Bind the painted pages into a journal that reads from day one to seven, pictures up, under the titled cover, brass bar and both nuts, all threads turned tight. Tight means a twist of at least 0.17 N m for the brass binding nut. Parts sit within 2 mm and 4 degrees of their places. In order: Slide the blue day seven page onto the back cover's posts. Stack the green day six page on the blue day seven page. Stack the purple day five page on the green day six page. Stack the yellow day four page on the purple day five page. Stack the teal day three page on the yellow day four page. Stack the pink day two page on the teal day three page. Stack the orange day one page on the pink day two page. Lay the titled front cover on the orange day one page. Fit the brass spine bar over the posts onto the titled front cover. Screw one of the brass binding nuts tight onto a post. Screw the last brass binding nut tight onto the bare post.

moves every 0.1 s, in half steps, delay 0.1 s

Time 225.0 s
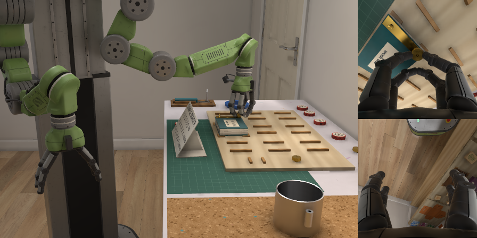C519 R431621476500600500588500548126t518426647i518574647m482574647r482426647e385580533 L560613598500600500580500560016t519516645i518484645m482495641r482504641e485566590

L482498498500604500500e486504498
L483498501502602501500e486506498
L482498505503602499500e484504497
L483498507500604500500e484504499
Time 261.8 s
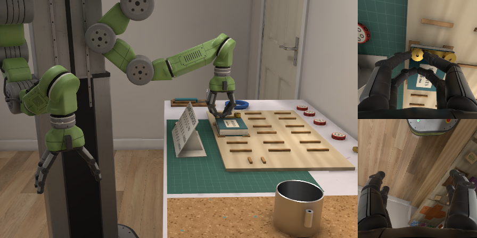C519 R431621476500600500588500548126t518426647i518574647m482574647r482426647e385580533 L540613597500600500600500493018t518517646i518483647m482494642r482507642e465569587

L484500512500618500500e486500498
L486500517503618499500e490504499
L490498520503618499500e492502498
L492498520500618500500e496500499
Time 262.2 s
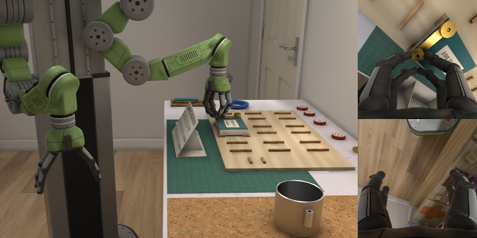C519 R431621476500600500588500548126t518426647i518574647m482574647r482426647e385580533 L537613599500600500567500426018t518518647i518484646m482494642r482507642e463570587

Re500502500 L495498522500618500500e498490499
L500498521500610500500t500489496i500515494e503494499
L500498513500568500500e504498501
L500498506500526500500e502500501
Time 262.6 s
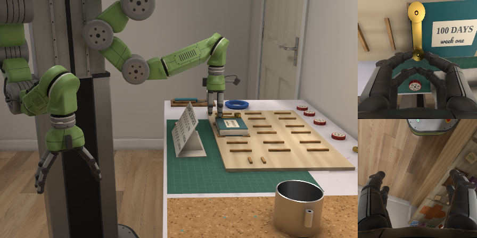C519 R431621476500600500588500548126t518426647i518574647m482574647r482426647e385580533 L536613602500600499487499401018t518518647i518484646m482494642r482507642e463569587

hold
hold
L499498502501492498500t500491497i500511496m500502499r500498499
L500498500500480500500t500497499i500504499m500501500r500499500
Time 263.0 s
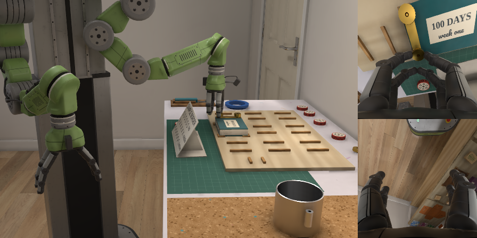C519 R431621476500600500588500548126t518426647i518574647m482574647r482426647e385580533 L536613603500600499476499403018t518518647i518484646m482494642r482507642e463569587

L498498493500444500500t500501500i500499500m500499500r500501500
L500498487500408500500t500501500i500499500
L503498484500390500500t500501500i500498500m500498500r500502500
L507498485500386500500t500501499i500498499m500497500r500503500
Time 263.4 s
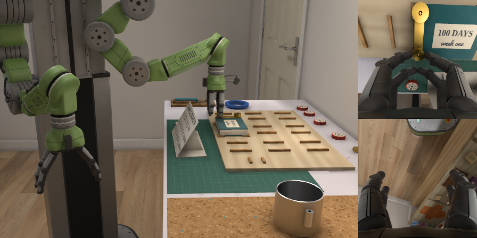C519 R431621476500600500588500548126t518426647i518574647m482574647r482426647e385580533 L536613601500600500515500401022t518521647i518483647m482493643r482508643e463571587

L509500486500386500500t500504499i500494499m500491501r500508501
L512500489500386500500i500495500m500489503r500511503
L513498492500388500500t500501500m500490503r500510503
L514498494500388500500m500493502r500507502
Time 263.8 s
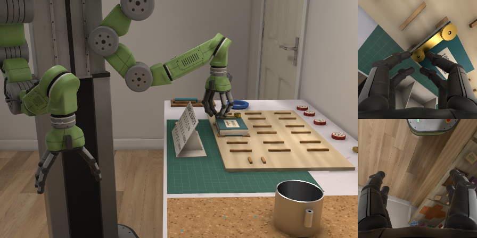C519 R431621476500600500588500548126t518426647i518574647m482574647r482426647e385580533 L538613598500600500584500446030t518524647i518478646m482485644r482515644e466576588

L515500498498388499500m500495501r500505501
L516500503498386499500m500497501r500503501
L515498507500386500500m500498501
L512498508500388500500
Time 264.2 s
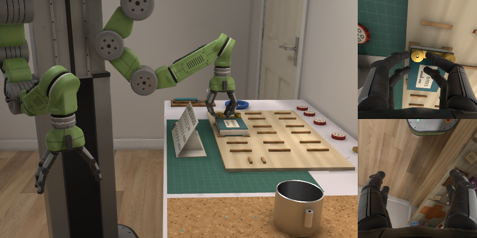C519 R431621476500600500588500548126t518426647i518574647m482574647r482426647e385580533 L542613598500600500593500537030t518523647i518477647m482477646r482523646e471578588

L511498512500388500500
L508498515500388500500
L507498517500386500500
L503500518500386500500
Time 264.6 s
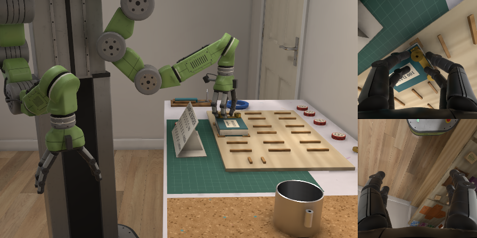C519 R431621476500600500588500548126t518426647i518574647m482574647r482426647e385580533 L544613600500600500545500589030t518523647i518477647m482477647r482523647e473578589

L498498518500388500500
L495498517500388500500
L491498516501386498500
L487500515501388498500
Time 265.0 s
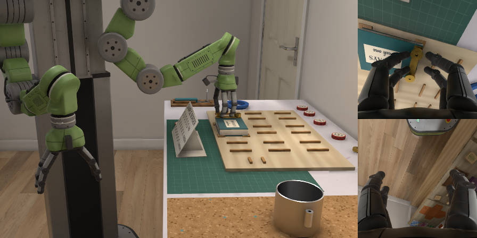C519 R431621476500600500588500548126t518426647i518574647m482574647r482426647e385580533 L544613604500600500453500588030t518523647i518477647m482477647r482523647e474578589

L484500512500388500500
L482500509500386500500
L483500507500386500500
L482500503500388500500
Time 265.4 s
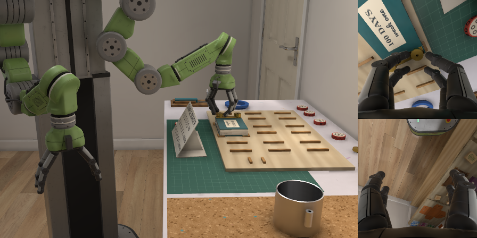C519 R431621476500600500588500548126t518426647i518574647m482574647r482426647e385580533 L542613606500600500406500534030t518523647i518477647m482477647r482523647e472578589

L482498498500388500500
L482500497500394500500
L489500496500434500500
L494500498500476500500
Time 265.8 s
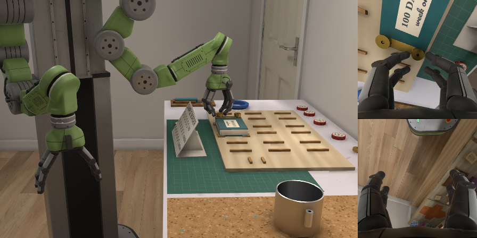C519 R431621476500600500588500548126t518426647i518574647m482574647r482426647e385580533 L538613606500600500411500454030t518523647i518477647m482477647r482523647e469578588

hold
hold
Lt500497500i500503500m500503500r500497500
L500498500t500495500i500505500m500505500r500495500
Lt500495500m500505500r500495500
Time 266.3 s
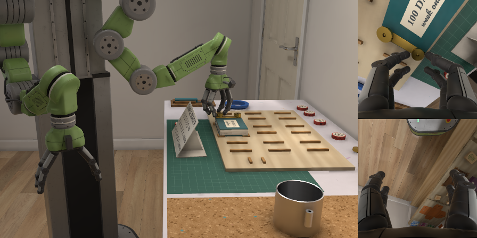C519 R431621476500600500588500548126t518426647i518574647m482574647r482426647e385580533 L538613606499600500416500445028t518522647i518478647m482478647r482522647e468578588

Lt500495500i500505500m500505500r500495500
Lt501500500i500505500m500505500r500495500
Lt500497499i500504499m500504499r500496499
Lt500493497i500509496m500508496r500492496
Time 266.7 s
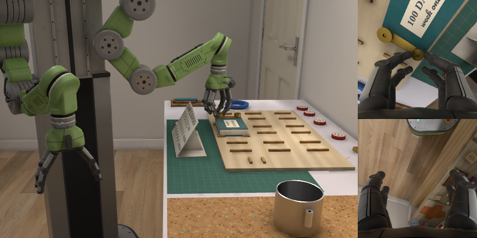C519 R431621476500600500588500548126t518426647i518574647m482574647r482426647e385580533 L538613606499600500416500445021t519519647i518482647m482484647r482516647e468578588

Lt500488496i500514494m500512495r500488495
L499500502500508500500t500489496e498494499
L505498504500548500500t500488496i500514495m500507498r500493498
L513498506498590499500
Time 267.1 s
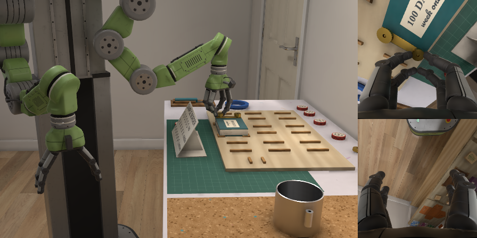C519 R431621476500600500588500548126t518426647i518574647m482574647r482426647e385580533 L538613606499600500415500447018t518518646i518483646m482493643r482507643e468577588

L517500505498610499500t500489496
L516498501501612498500
L516498497501614498500
L514500494500614500500
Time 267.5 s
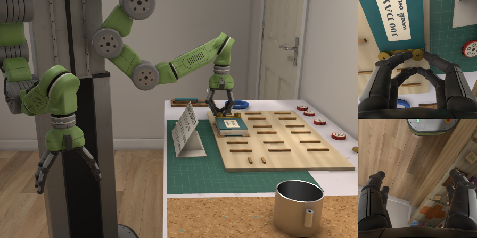C519 R431621476500600500588500548126t518426647i518574647m482574647r482426647e385580533 L542613606500600500404500528018t519517646i518483646m482494643r482506643e471573589

L513498492500614500500
L510498488501614498500
L507498485501614498500
L503498484500614500500i501516494
